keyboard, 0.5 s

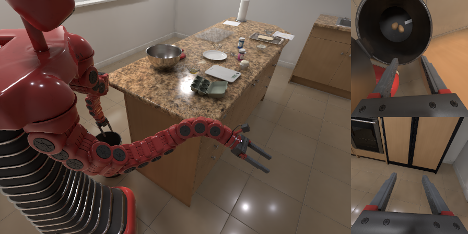R 369 618 478, 84 35 -41, -44 0 -90, 59. L -496 1139 1146, 19 98 3, 70 -16 69, 54. Camera 1602, 2 64 77, 100 -3 0

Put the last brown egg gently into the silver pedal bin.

esc
